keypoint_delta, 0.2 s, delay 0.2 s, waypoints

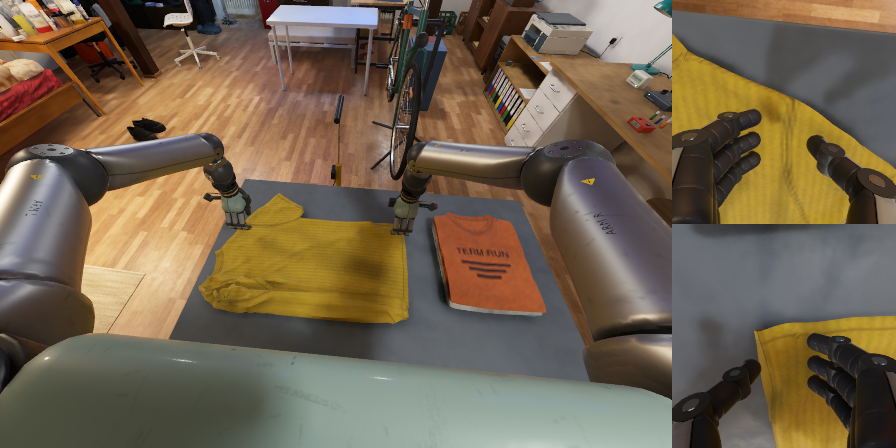R 229 688 479, 0 100 -1, -9 -1 -100, 43, tips 0 -31 145, 23 30 146, 0 30 147, -23 30 147. L -335 683 499, 0 100 0, 10 0 100, 43, tips 0 31 145, 23 -30 147, 0 -30 146, -23 -30 146. Base. Head 5 55. Camera 738, 0 82 57, 100 0 0

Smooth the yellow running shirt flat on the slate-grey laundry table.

R500530494500500504500500496t500500500i500500500m500500500r500500500 L496530500500500504500500496t500500500i500500500m500500500r500500500 B501500500 E500499
